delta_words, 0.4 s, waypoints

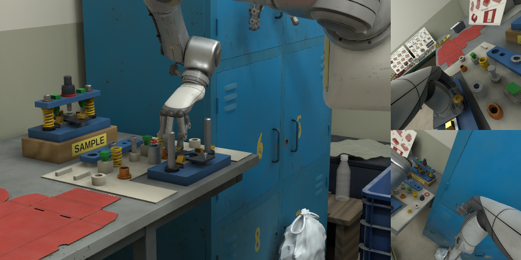R 209 154 1772, 7 99 -14, -84 14 52, 104, tips 9 -10 133, 25 112 135, 7 113 135, -11 113 131. L -50 413 1480, 0 100 0, 51 0 86, 18, tips 16 -33 134, 25 -66 135, 7 -67 135, -11 -47 60. Camera 466, 0 25 97, 100 1 0

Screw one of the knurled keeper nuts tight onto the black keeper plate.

R right 0 L right 1 up 1 cw 1 open 2t500501500i500499500m500499500r500501500
